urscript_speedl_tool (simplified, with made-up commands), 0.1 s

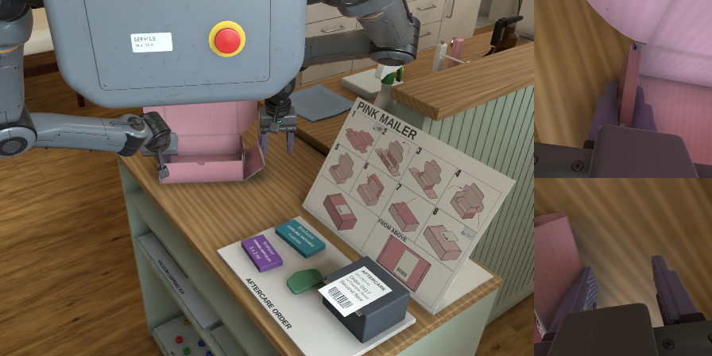R 34 743 1240, 1 99 13, 100 -2 7, 57. L -280 774 1246, -5 76 65, 100 0 7, 13. Base. Camera 801, 0 56 83, 100 -1 0

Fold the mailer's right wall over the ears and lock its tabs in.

right: speedl(in_tool([0.024, -0.076, -0.037, -0.04, 0.29, -0.03]), a=5)
right: rq_move(93)
left: speedl(in_tool([0.000, 0.000, 0.000, 0.00, 0.00, 0.00]), a=5)
left: rq_move(245)
set_base([0.000, 0.000, 0.00])
